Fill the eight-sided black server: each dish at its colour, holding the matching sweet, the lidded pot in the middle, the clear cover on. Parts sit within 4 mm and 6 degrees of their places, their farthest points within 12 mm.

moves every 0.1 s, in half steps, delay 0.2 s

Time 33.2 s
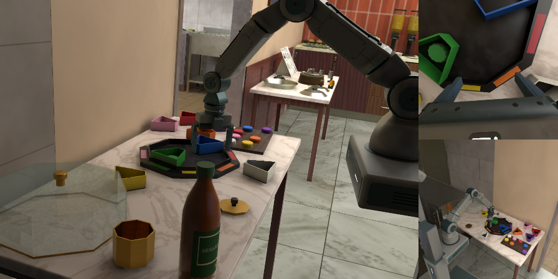C518 R509619584499600501595500533110e559495550

R569498495500538500500
R571500494500536500500
R572500496500536500500
R569498495499538498500
R569500493499538498500
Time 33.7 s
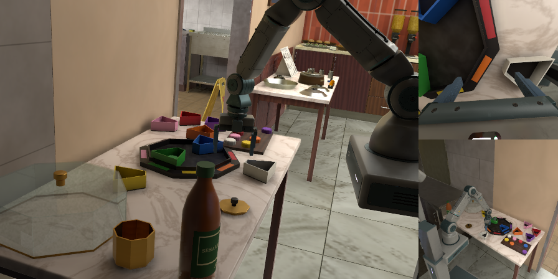C518 R528619582500600500600500498110e564487549

R565506494500534500500
R557512496500530500500
R538516497500520500500
R521518498501510497500
R508512499
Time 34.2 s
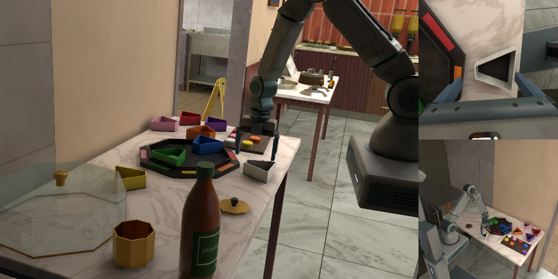C518 R546620580499600500594501466110e570482550

R502504499500500500500
hold
hold
R500510500
R500522500498502501500
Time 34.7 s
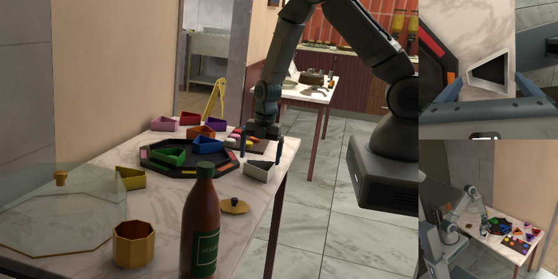C518 R549622580500600501593500462110e569483552

R498530501
R498532501
R500522500501500502500
R500510500
hold
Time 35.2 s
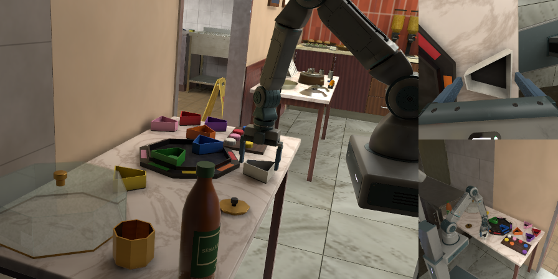C518 R548628580500600500592500461110e567487555

hold
R500500500500500500483
hold
hold
hold
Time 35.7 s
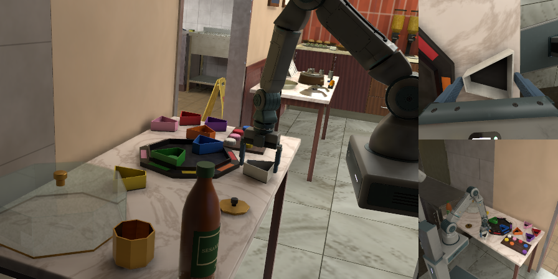C518 R548629580499600500592501461094e567488557

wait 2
R500490500
R500474500499498498500
R498448496499494498500
R494426492500490500500
R489412483500480500500e544442451
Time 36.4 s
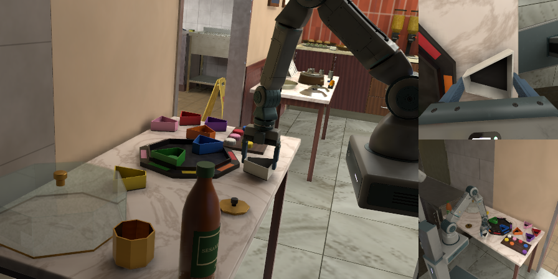C518 R548624580500600500593500463094e569484553

R484414477500470500500
R479430472500464500500
R476452469499462498500
R476474469499462498500
R478492468500462500500
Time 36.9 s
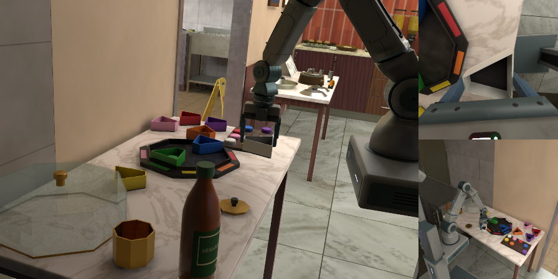C518 R544605574499600500599501486094e578473543

R479500470500462500500
R476500469500460500500
R476500469500460500500
R478500468498462501500
R478500468498462501500
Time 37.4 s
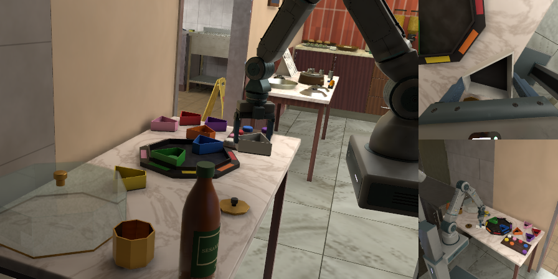C518 R538603566500600500598500522094e579472539

R479500470500462500500
R478500468500462500500
R478500468500462500500
R478500468500462500500
R478500468500462500500
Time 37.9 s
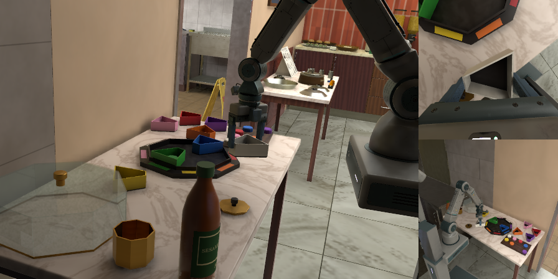C518 R532603557500600500584500555094e578472537

R476500469498462501500
R477500471498462501500
R479498470500462500500
R478498468500462500500
R478500468500462500500
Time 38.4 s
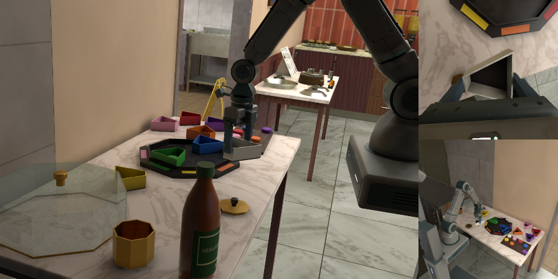C518 R526603549500600500559500581094e576474536

R479500470498462501500
R478500468498462501500
R478500468501462502500
R476500469501462502500
R478498468500462500500
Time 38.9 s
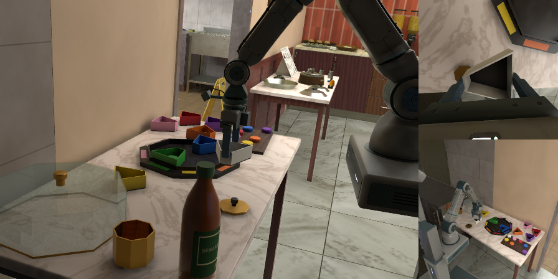C518 R520603540500600500527500596094e573475535

R479500470500462500500
R478500468500460500500
R478500468500460500500
R476498469498462501500
R476500469498462501500
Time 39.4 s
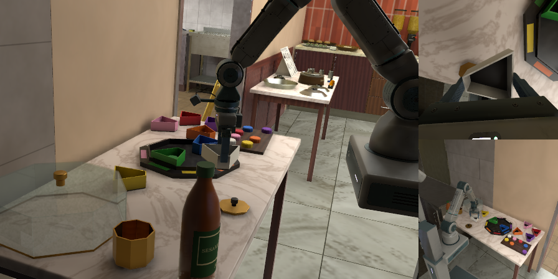C518 R513603531500600500487500599094e570478534

R479500470500462500500
R478500468500462500500
R478500468500462500500
R479504472500466500500
R483510475500470500500
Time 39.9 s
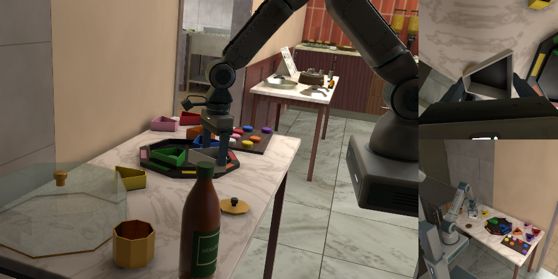C518 R507603523500600500456500590094e567481533

R489516483500478500500
R492518492498488501500
R497512497
hold
R502500499501500502500
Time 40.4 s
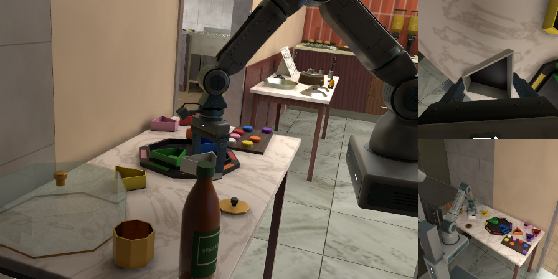C518 R504607519501600500438501579094e563485533

hold
R500498500
hold
hold
B501500498
B504500490
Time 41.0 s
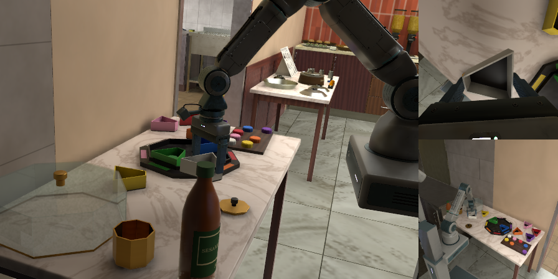C518 R504607519500600500438500579094e563485533

B508500478
R499500503 B512500465
R500500504 B516499455
B519499446
R499500503 B522499439
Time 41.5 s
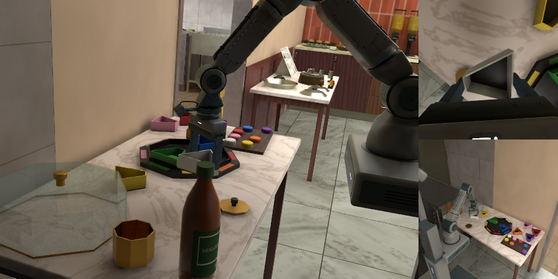C518 R501607527500600500443500582094e561485538

B525498433
R501500502 B527498427
B529498423
R501500502 B529498422
B529498420
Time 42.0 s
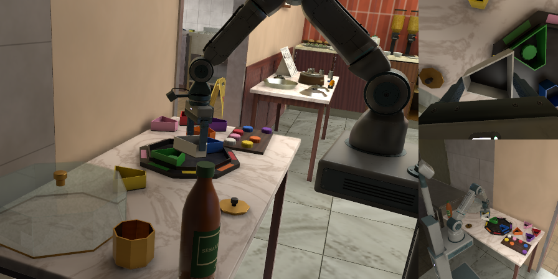C518 R495607566500600500463500593094e555485562

B529498420
B528498423
B527498428
B524498434
B522498442
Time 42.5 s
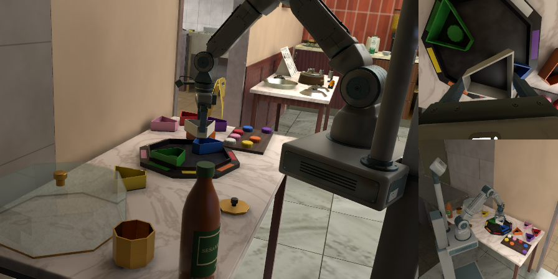C518 R499607614500600500492500600094e556485593

B519499451
R499498498 B515499461
B511499470
B507499480
R499500498 B504499493
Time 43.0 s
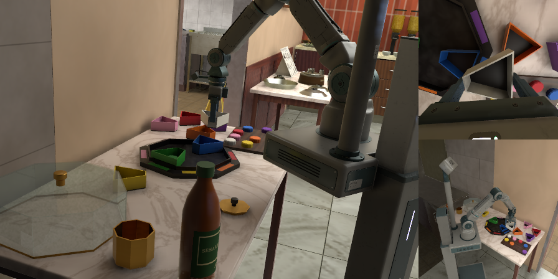C518 R511607648500600500514500599094e563485616

R498500496 B506499508
B516500526
R498500501 B528501546
R496502502499500498500 B536501560
B539502564
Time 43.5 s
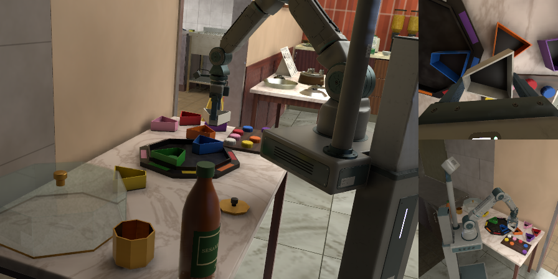C518 R510606651500600500514500599094e560485618

R499498498 B536502561
B529501551
B518501531
R504498500
R505498502
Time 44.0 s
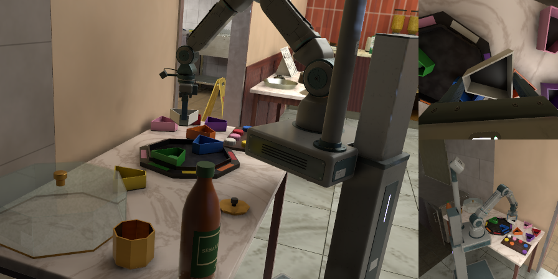C518 R479607643501600500493500600094e536485621

hold
hold
hold
hold
hold
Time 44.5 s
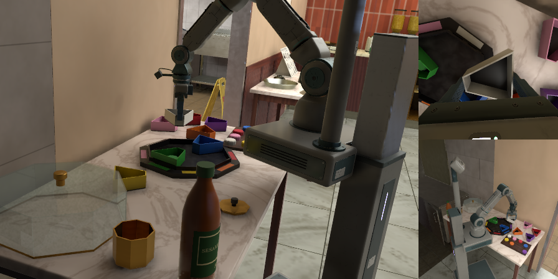C518 R477607641500600500491500600094e534485621

hold
hold
R499500498500498500500
R499500492500492500500
R497498482500482500500
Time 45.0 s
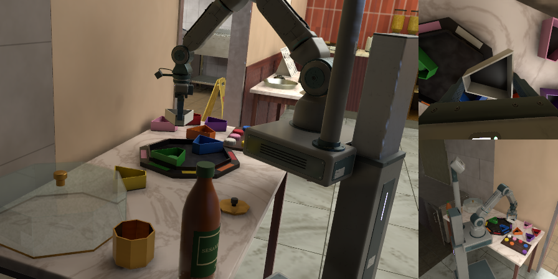C518 R477607642500600500491500600094e534485621

R494498474501472502500
R491500469501466502500
R492500464500462500500
R491500463499462498500
R492498464500462500500
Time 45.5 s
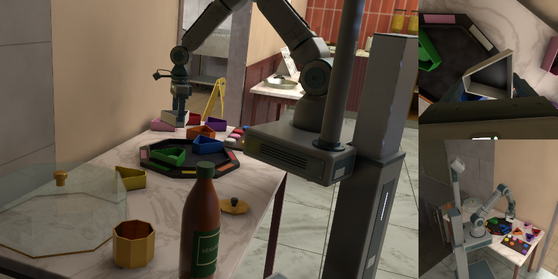C518 R475607636500600500469499595094e534485620

R492500464498462501500
R492502464498462501500
R492514464500462500500
R491526463500462500500
R492544466500464500500
